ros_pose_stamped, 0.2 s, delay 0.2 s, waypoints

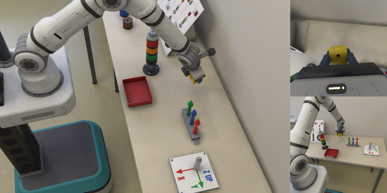R 683 -90 115, 35 20 -91, 20 -97 -14, 48. Camera 223 -891 1184, 17 56 -81, 96 -26 2
pose: {position: {x: 0.6833, y: -0.0901, z: 0.1148}, orientation: {x: -0.974, y: -0.087, z: -0.187, w: 0.088}}
gripper: {position: 0.0477}

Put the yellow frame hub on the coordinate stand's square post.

pose: {position: {x: 0.6705, y: -0.1830, z: 0.1535}, orientation: {x: -0.938, y: -0.177, z: -0.255, w: 0.151}}
gripper: {position: 0.0377}
